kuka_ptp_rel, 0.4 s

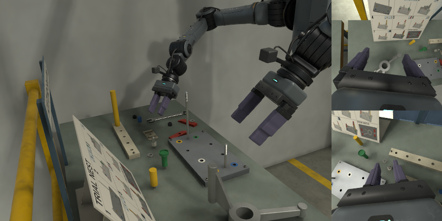R joints 82 64 -103 104 -25 -12 -90, 603 -264 155, 62 37 -69, 50 -86 0, 36. L joints 113 61 -109 119 -55 -18 -50, 571 246 307, 65 -17 -74, -26 -97 0, 94. Torso joints 492. Camera 919 677 587, -32 -86 -40, -92 38 -6

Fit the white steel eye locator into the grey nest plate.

R: PTP_REL {A1 -4.34, A2 -4.01, A3 -3.74, A4 -5.74, A5 7.82, A6 0.44, A7 -2.77}
